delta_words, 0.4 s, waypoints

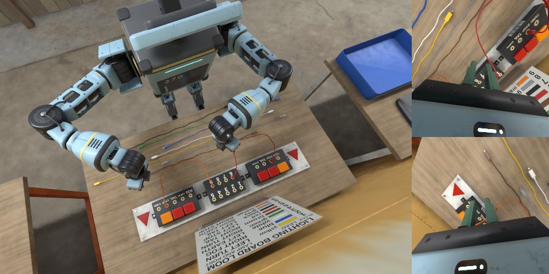R -274 847 86, -12 97 -20, 10 22 97, 20. L 102 847 240, 23 97 -7, 76 -22 -61, 20. Base. Camera 1885, 0 95 32, 100 0 0

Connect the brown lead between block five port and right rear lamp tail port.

R left 26 down 27 away 22 tipaway 3 ccw 11 tipleft 23 L right 55 down 26 away 54 tipaway 18 cw 11 tipright 14 B500500500
